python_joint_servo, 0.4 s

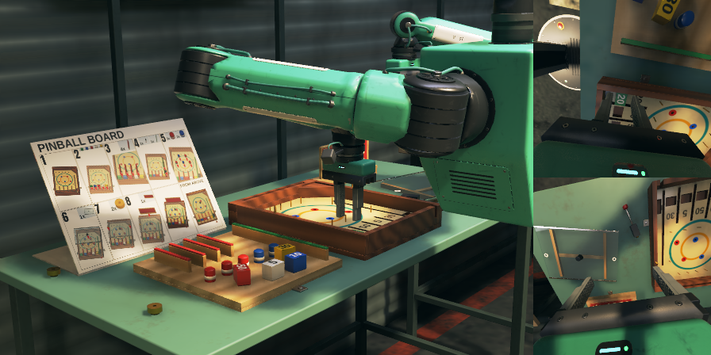R joints 95 69 -78 108 -83 105 -139, 520 -400 248, 0 0 -100, 0 100 0, 110. L joints 99 22 -109 126 88 -72 12, 386 32 71, 0 0 -100, 100 -2 0, 34. Torso joints 603. Base. Camera -505 1270 519, 66 -72 -23, -74 -67 -2
right.servo_j([1.664, 1.197, -1.363, 1.892, -1.451, 1.839, -2.428])
right.gripper.move(0.110)
left.servo_j([1.731, 0.385, -1.904, 2.206, 1.529, -1.260, 0.208])
left.gripper.move(0.034)
torso.move(0.603)
base.move(0.000, 0.000, 0.000)

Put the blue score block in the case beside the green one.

right.servo_j([1.661, 1.199, -1.364, 1.893, -1.453, 1.835, -2.430])
left.servo_j([1.775, 0.725, -2.005, 2.358, 1.467, -1.249, -0.042])
left.gripper.move(0.040)
torso.move(0.605)
